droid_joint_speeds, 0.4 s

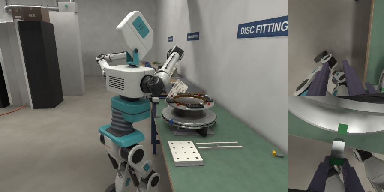R joints 126 -8 -132 119 -68 36 138, 285 0 98, 0 0 -100, -59 -81 0, 29. L joints 138 69 -107 134 122 -98 -54, 281 261 314, 0 0 -100, 87 -49 0, 32. Torso joints 341. Base. Camera -704 -953 665, 65 71 -28, 73 -68 -1

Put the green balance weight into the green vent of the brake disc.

[-0.01, 0.09, -0.06, 0.00, -0.01, 0.00, -0.08, 0.82, 0.00, 0.00, 0.00, 0.00, 0.00, 0.00, 0.00, 0.75, 0.000, 0.000, 0.000, 0.000]
